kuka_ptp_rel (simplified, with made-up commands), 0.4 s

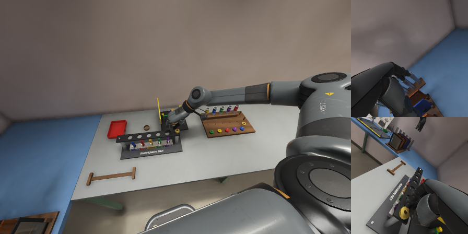R joints 70 77 -93 103 -47 39 109, 482 -131 146, -1 4 -100, 14 99 4, 0, tips 7 47 118, 24 56 124, 6 57 123, -14 43 56. L joints 35 141 -62 111 -92 52 -100, 352 604 284, 0 0 -100, -23 -97 0, 96, tips 17 13 122, 29 -106 123, 6 -107 125, -18 -107 121. Torso joints 658. Base. Head -17 48. Camera 129 -20 652, 64 -20 -74, -30 -95 0

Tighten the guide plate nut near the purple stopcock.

R: PTP_REL {A1 7.39, A2 3.16, A3 -7.89, A4 6.16, A5 -12.98, A6 -12.27, A7 27.23}
R: SET_index({index_x 0.0, index_y -2.0, index_z 0.1})
R: SET_middle({middle_x 0.0, middle_y -1.0, middle_z -0.2})
L: PTP_REL {A1 0.13, A2 0.29, A3 -0.52, A4 -0.11, A5 0.28, A6 -0.44, A7 -0.51}
SET_base({forward -0.2, left 0.0, turn_left -0.12})
